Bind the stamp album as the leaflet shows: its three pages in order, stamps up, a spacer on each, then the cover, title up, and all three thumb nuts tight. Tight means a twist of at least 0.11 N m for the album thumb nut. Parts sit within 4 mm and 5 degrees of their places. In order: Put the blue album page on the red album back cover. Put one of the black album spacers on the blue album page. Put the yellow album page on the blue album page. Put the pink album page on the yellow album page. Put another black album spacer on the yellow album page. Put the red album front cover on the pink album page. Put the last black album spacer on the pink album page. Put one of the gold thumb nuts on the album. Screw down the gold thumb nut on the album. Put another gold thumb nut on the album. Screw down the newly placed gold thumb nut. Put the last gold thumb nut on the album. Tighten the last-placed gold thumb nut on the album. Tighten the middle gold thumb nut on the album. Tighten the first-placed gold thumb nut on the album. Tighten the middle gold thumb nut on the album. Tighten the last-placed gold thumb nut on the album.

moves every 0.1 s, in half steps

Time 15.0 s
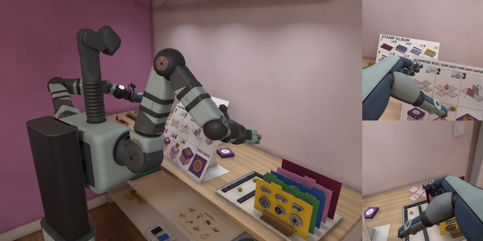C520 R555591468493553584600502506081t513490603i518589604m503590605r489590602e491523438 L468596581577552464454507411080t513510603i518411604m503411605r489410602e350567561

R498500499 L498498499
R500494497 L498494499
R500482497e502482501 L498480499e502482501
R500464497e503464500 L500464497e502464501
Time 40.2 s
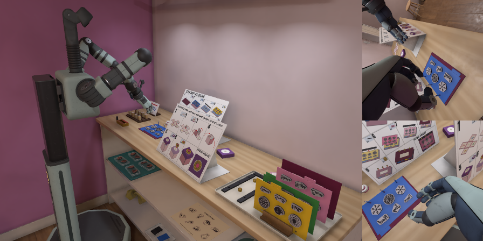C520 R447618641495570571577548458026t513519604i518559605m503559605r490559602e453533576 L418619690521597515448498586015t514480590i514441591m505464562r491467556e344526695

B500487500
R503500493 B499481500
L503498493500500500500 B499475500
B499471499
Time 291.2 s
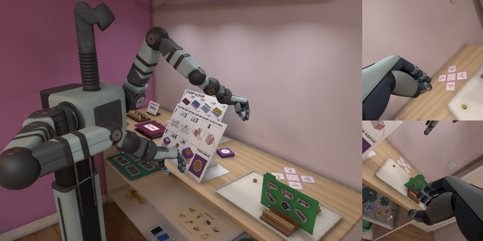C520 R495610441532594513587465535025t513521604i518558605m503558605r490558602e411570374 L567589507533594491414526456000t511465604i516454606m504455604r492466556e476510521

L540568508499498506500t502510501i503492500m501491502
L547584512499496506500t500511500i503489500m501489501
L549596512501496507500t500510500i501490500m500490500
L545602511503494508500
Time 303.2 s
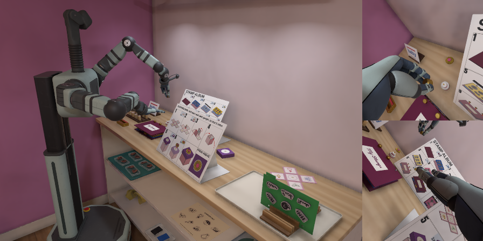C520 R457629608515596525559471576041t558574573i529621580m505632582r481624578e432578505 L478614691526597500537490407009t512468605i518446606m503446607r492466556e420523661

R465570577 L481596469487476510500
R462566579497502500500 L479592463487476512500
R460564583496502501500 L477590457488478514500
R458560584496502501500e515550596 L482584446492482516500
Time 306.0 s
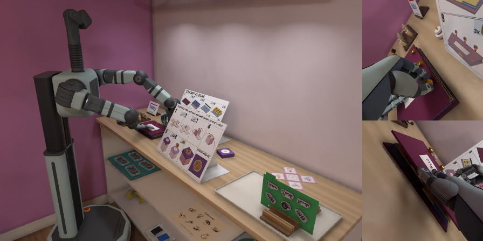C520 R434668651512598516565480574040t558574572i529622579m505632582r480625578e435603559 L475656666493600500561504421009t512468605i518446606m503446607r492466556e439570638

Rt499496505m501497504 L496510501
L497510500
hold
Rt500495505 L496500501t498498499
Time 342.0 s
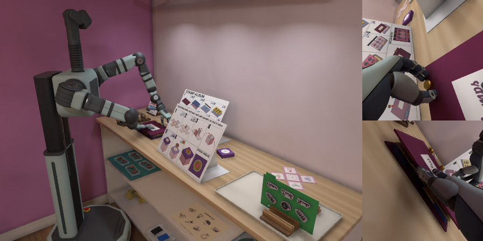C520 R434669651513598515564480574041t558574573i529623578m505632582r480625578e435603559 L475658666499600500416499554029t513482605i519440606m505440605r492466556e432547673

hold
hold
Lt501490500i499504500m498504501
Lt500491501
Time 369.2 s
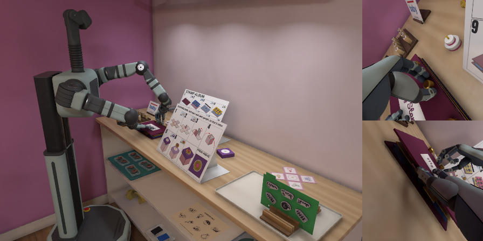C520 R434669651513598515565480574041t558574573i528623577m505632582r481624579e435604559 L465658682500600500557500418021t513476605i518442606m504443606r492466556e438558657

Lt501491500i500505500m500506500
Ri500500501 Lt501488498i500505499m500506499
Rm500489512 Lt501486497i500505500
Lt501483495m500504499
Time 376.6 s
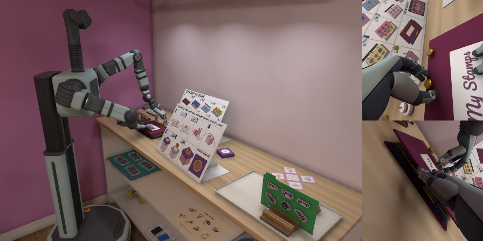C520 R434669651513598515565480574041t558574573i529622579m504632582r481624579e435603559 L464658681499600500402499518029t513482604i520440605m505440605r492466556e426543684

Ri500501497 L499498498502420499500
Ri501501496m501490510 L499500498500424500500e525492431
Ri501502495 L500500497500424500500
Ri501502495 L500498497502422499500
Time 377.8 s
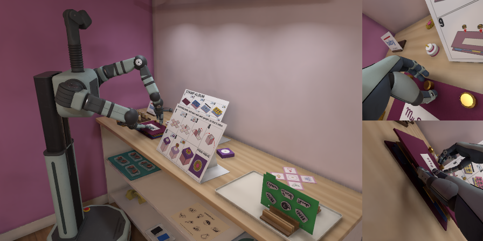C520 R434669651513598515565480574041t558574573i529623578m505632581r481624578e435604559 L465658681500600500513500401029t513482604i520440605m505440605r492466556e437551656

L497500500500418500500
L497500500498434501500
Rm500490512 L497500500498462501500
Rr501500500 L497498500500486500500
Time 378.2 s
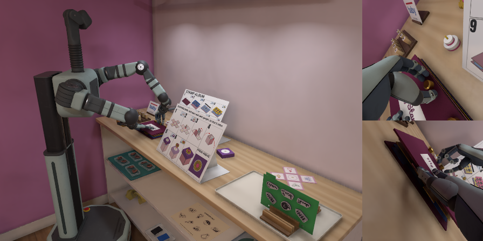C520 R434669651513598515565480574041t558574573i529623578m505632582r480624578e435604559 L465658682500600500557500418029t513482604i520440605m505440605r492466556e438558657

hold
L499498498
Rm499491510 Lt501494500i498505500m498506500
Lt500492501i498504501m498504501
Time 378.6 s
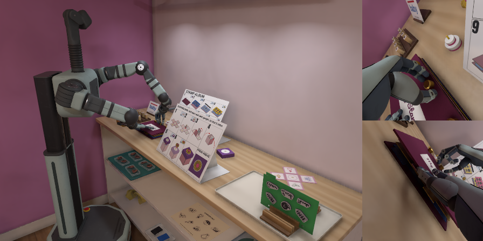C520 R434669651514598515565480574041t558574573i529623578m505631583r481624578e435604559 L465658682500600500558500418024t513479605i519442606m504443606r492466556e438558657

Rm499491509 Lt500492501i499504501m499505501
Rm500492508 Lt501491500i500505500m500505500
Lt501492499i500506499m500506499
Rm500493507 Lt501488498i499505499
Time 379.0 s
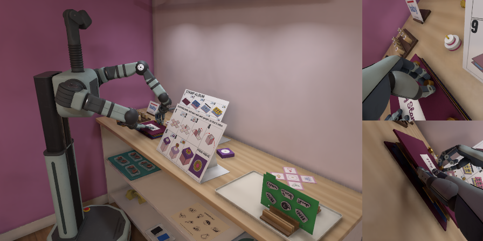C520 R434669651514598515564479574041t558574573i529623578m505631583r481624578e435604559 L465658681500600500557500418012t513472605i518448606m503448606r492466556e438558657

Rm500493507 Lt501484496m500504499
Rm500494506 Lt501483495i499504499m501505498
Rm499494505 Lt500483495i500507499m501507498
Rm499495504 Li500507498m501508496
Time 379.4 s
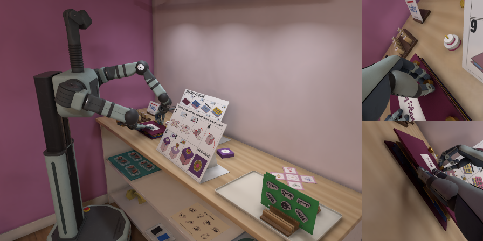C520 R434669651513598515564480574041t558574573i529623578m505632581r481624578e435604559 L465658681500600500557500418010t513470606i518448606m503448606r492466556e438558657

Lt499484495i500509497
Lt498485495m501508496
Rm499493508
Rm499492509r499499501 L497498500500504500500
Ri500499501m499492510 L497498500500526500500
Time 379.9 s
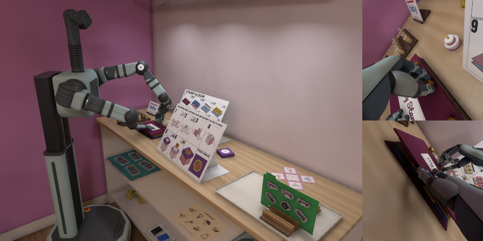C520 R434669651513598515564480574042t558574573i529623577m505632580r481625578e435604559 L465658681500600500557500418009t512471606i518449606m504449606r492466556e438558657

L497498500500552500500
L497498500500574500500
Rm500493509 L498500497501586502500
Ri500499502r500499501 L495500496503592500500
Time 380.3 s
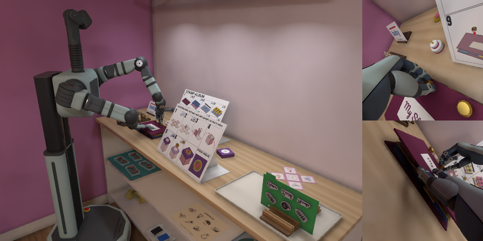C520 R434669651513598515564480574042t558574573i529623577m505632581r480624578e435604559 L465658681499600500512500401008t515471606i518450605m504449605r492466556e437551656

L495500496500594500500
Rm500492510 L495500496500592500500
Ri500498502 L496500498500588500500t490497498i499500500m500505498
L495500496500580500500t487497497
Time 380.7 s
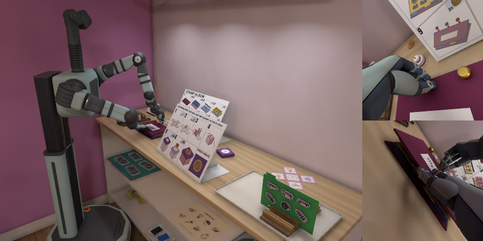C520 R434669651513598515565480574041t558574573i529623578m505632581r480624578e435604559 L465658681500600501449500414005t519467605i518450605m504449605r492466556e434545657

L492500499500574500500t487499497i498500500
Rm499492510 L492500499500566500500t487498497
Rr501500501 L494500499498558501500t490493497i499503500
L496500498498552501500t494487496i501506499
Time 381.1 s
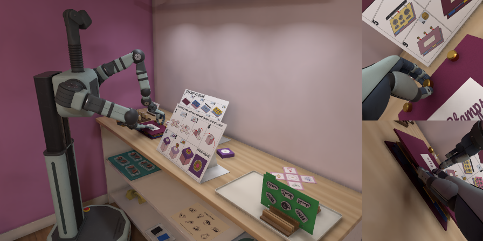C520 R434669651513598515564480574041t558574573i529622578m504632582r480624578e435604559 L464658681500600501415500447011t507472604i516447606m504449605r492466556e431541666

L498498497500544500500
Rr499500500 L499498496500526500500
Rm500492509 L499498496500510500500
hold
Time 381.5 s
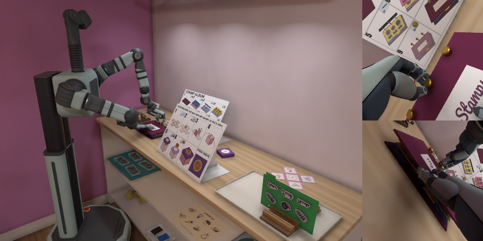C520 R434669651513598515565480574041t558574573i529622578m504632582r480624579e435604559 L464658681500600501406500466003t501465602i518447607m504451605r492466556e429541672

hold
Ri500500501m500493507r501500500 Lt502496499i500504499m500502499
L498500494498498501500t501499500i500501500m500501500
Rm500494506 Lt500501500i500499500m500499500
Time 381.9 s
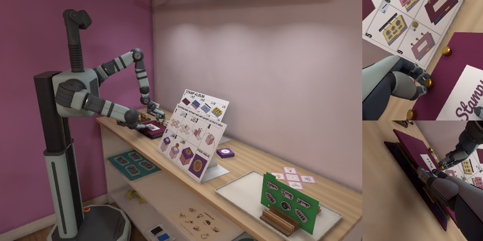C520 R434669651514598515564479574041t558574573i529622579m504631583r481624579e435604559 L464658681500600501406500465002t501464601i518447607m504451605r492466556e429541672

Ri500500499m501494506 L499500496
Rm501494505 L500500497500482500500t501502500m500499499
Rm500495504 L502500496500460500500i499499500
L502500496500444500500t501504501i499497500m500497500
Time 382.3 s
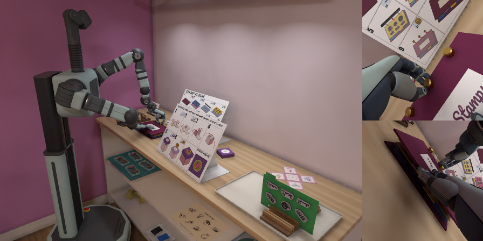C520 R434669651513598515564480574041t558574573i529622579m505632581r481624579e435604559 L464658681499600500412500453006t500466601i518446607m504449605r492466556e431541668

Ri500501498 L502500496500436500500t505511501i500493499m500492500
L502498499502430499500t509516502i501492498m501488500
Ri500501498m500494507r499500500 L502496499502426499500t512516502i502496499m501492501
Rm500494508 L500498497502430499500t507507502m501498501
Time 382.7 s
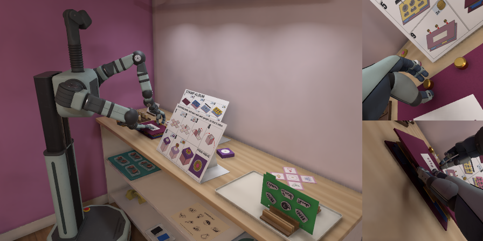C520 R434669651513598515564480574041t558574573i529623578m505632580r481625578e435604559 L464659681499600500444500417029t509481604i519439605m504439605r492466556e434544659

Ri500501498 L500498497502440499500t503501501i501501500
Rm500493509 L499498498500464500500m501502500
Ri500501498 L499498498500486500500
Rm500493509 Lt501499500i500501500
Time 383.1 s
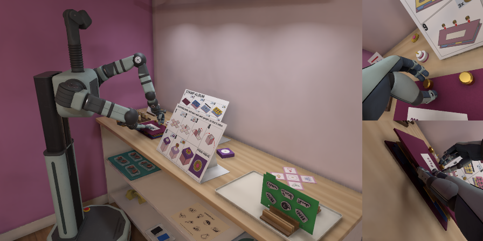C520 R434669651513598515564480574041t558574573i529623578m505632581r480625578e435604559 L465658681500600500469500405030t512482605i520439605m505440606r492466556e435546657

hold
Ri500501497m500493509 Lt501493500i498504501m498505500
Ri500501496 Lt500491500m498504501
Ri500502496m500492510 Lt500490500i499504500m498504501
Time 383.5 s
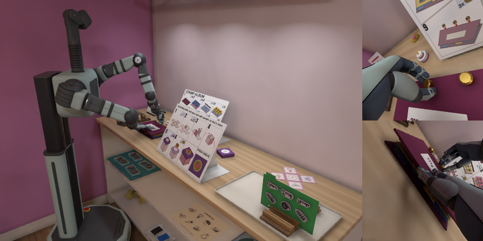C520 R434669651513598515564480574042t558574573i529623577m505633581r480625578e435604559 L465658681500600500469500405019t513475605i518443606m504444606r492466556e435546656

Ri500502495 Lt501490500i500504500m499505500
Ri500502495 Lt501492499i500505500m500506499
Ri500501498 Lt502487497m500506499
Ri500499501 Lt502483495i500505499m501507498
Rm500492510 Lt501483495i499507499
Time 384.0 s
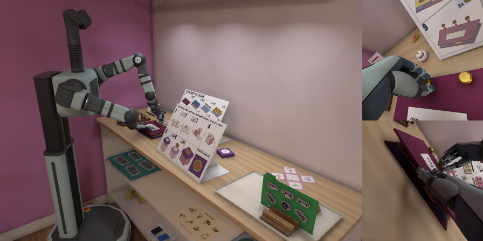C520 R434669651513598515565480574041t558574573i529623578m505632582r480625578e435604559 L464658680500600500469500405010t514470605i518447606m503447607r492466556e435546656

Lt500483495
Li499507498
Ri500501498m500492509 Lt499483494
Lt498484495i500506498
Ri501502497
L498500501500504500500
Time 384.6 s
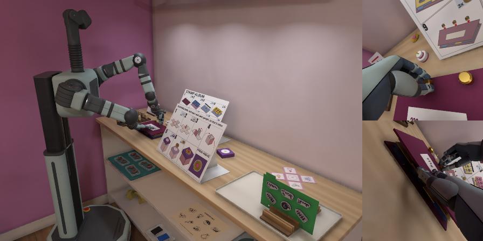C520 R434669651513598515564480574041t558574573i529623578m505632582r480625578e435604559 L465658680500600500469500405010t512470606i518448606m503447607r492466556e435546656

L498500501500522500500
Ri500500499 L498500501500544500500
L497500502500558500500
Rm499491510 L497500502500562500500
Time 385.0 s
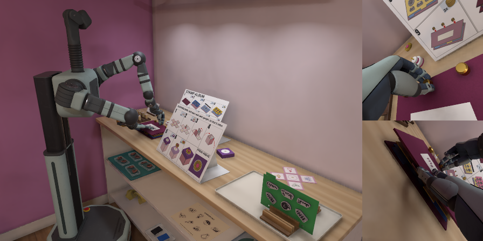C520 R434669651513598515564480574041t558574573i529623578m505632582r480625578e435604559 L464658680500600500445500416009t514469606i518448606m503447607r492466556e434544659

L497500502500564500500
L497500502500564500500
L497500502500560500500
Ri500501498 L497500502500558500500
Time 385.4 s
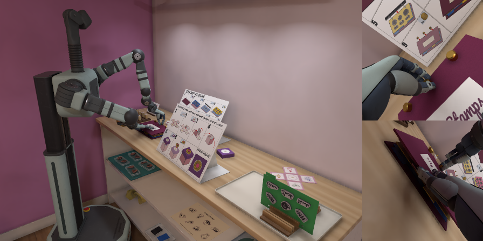C520 R434669651513598515564480574041t558574573i529622579m505632582r480625578e435604559 L464658680499600500415499448007t518467606i518448606m503448606r492466556e431541667

L497500502500554500500
Ri500501497 L500500503502550499500t488500497m501504498
Ri500501497 L498500501502548499500t486502498
Ri500501497 L498500501500542500500t486500497
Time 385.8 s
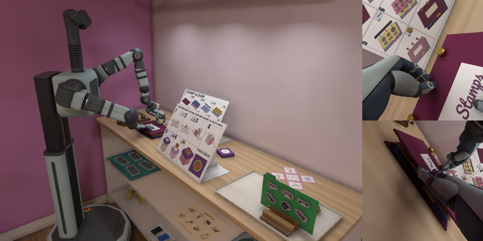C520 R434669651513598515564480574041t558574573i529623578m505632582r480625578e435604559 L464658681500600501402500482009t516470605i518449606m504448606r492466556e428541676

Ri500501496 L497500502500526500500t493495497i500504499m500504499
Ri500502495 L497498502t498493496i500503499m500503499
Ri501502494 Lt503495497
Ri501502494
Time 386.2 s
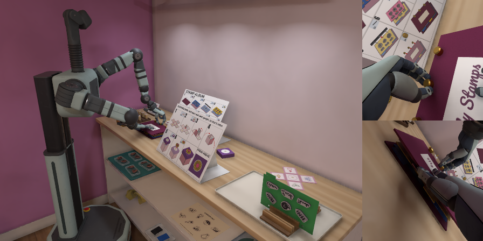C520 R434669651513598515564480574042t558574573i529624576m505632581r480625578e435604559 L464659681500600501400500493011t510472603i519448606m504449606r492466556e427541679

Ri500499500 L497498500500504500500
Ri500498504 L497498500500516500500
Ri499497506m499491511 L497498500500530500500
Ri500499503 L497498500500542500500
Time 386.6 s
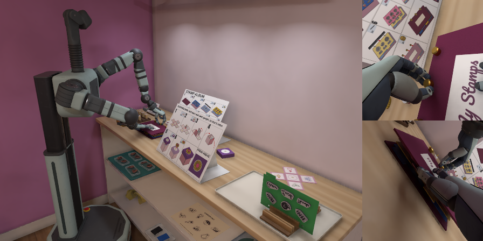C520 R434669651513598515564480574041t558574573i529623577m505632581r480625578e435604559 L464659681500600501400500504011t511473603i519448606m504449606r492466556e426542681

L497500500498548501500
L497498500500552500500
Rm500491510 L497498500500554500500
L499500498500552500500
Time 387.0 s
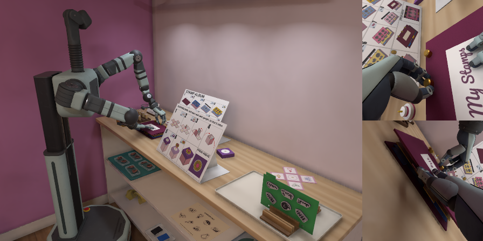C520 R434669651513598515564480574041t558574573i529623578m504632582r480625578e435604559 L464659682500600501408500540011t512472603i519447606m503450606r492466556e425545686

Rm500490510 L498498497500546500500
L498498497500528500500
hold
L496498495500502503500t498497498m500501499
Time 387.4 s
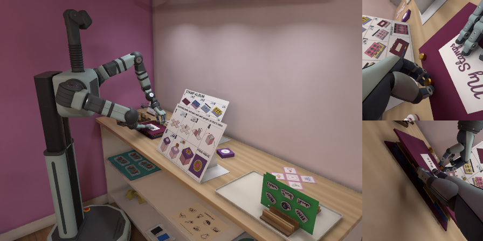C520 R434669651513598515564480574041t558574573i529623578m504632582r480625578e435604559 L464658682500600500419500559010t512472603i518447606m503451605r492466556e426547687

Rm500491511 Lt497499498m500502499
L496500495500500500500t497500498
Ri499499501 Lt498500498
Rm500490511 Lt499500498
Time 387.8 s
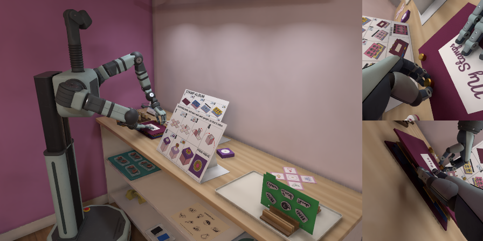C520 R434669651513598515564480574041t558574573i529623578m505632582r480625578e435604559 L464659682500600501420500559011t509473601i518447606m503452605r492466556e426547687

Lt500500499i500503499
Li500501500m500501500
L495498496498496501500t500500501i500499500m500499500
Lt500501501
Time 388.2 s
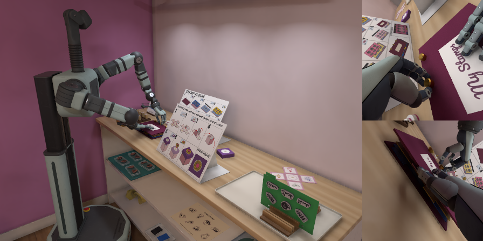C520 R434669651513598515564480574041t558574573i529623578m505632582r480625578e435604559 L464658682500600500419500559012t509473601i519446606m503451605r492466556e426547687

Ri500499501 L496498495501496502500i500499500m500499500
L498490494501476502500t500502501i500499500m500499500
L498482494500454500500t500503501i499497500m500497500
L499476496499436498500t501506501i500495499m500492499
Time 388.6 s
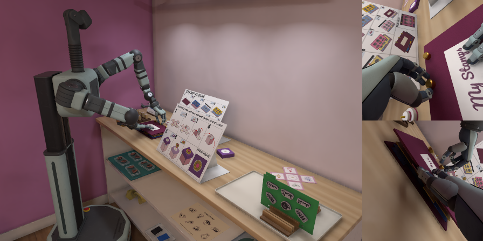C520 R434669651513598515564480574041t558574573i529622578m505632582r480625578e435604559 L464657681499600500411499545016t509475602i518444606m503448606r492466556e425544686

Ri500500501 L499474498500428500500t503506502i501495499m502489499
Rm500490511 L498480501500426500500t503505502m502493500
L497486502502428499500i501499500
L493492508502428499500t501500501
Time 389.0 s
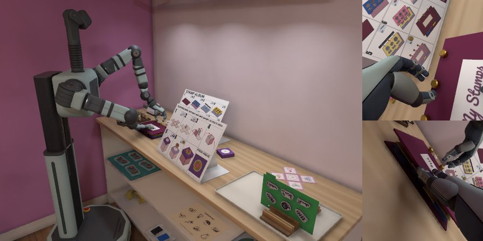C520 R434669651513598515564480574041t558574573i529623578m505632582r480625578e435604559 L463653682500600500401500488030t512482604i519440606m505439605r492466556e425537678

L488496514500428500500
L485498519500428500500t501499501
L481498524502426499500
L481498527502422499500t501500500
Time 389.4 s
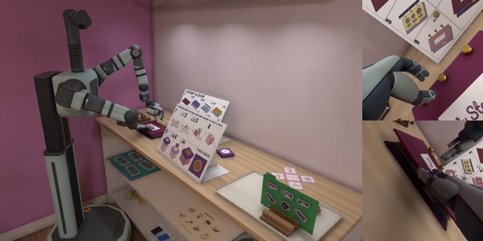C520 R434669651513598515564480574041t558574573i529623578m505632582r480625578e435604559 L460653687500600500420500439028t512481605i519440606m505440605r492466556e428536667

L479498529500418500500
L479498529500412500500
L479498526501408502500
L483500523501406502500
